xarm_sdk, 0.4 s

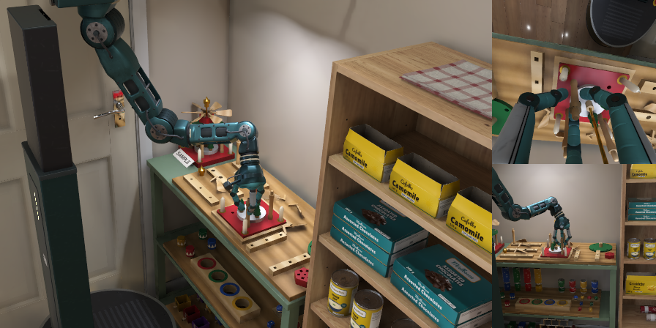R 410 -311 113, 1 3 -100, 29 96 3, 23, tips 0 -20 152, 17 10 152, -17 10 152. Base. Camera -426 -1694 1193, 44 75 -50, 87 -49 4
arm.set_servo_cartesian([409.7, -311.4, 113.4, 178.3, 0.1, 163.2])
arm.set_gripper_position(132)
arm.move_thumb(0.0, -19.5, 151.8)
arm.move_index(17.0, 9.8, 152.1)
arm.move_middle(-17.5, 10.1, 152.0)
base.move(0.0, 0.0, 0.0)

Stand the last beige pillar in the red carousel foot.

arm.set_servo_cartesian([409.2, -310.7, 145.1, 178.3, 0.1, 163.2])
arm.set_gripper_position(134)
arm.move_thumb(0.0, -19.8, 151.8)
arm.move_index(16.8, 10.4, 152.1)
arm.move_middle(-17.4, 9.7, 151.9)
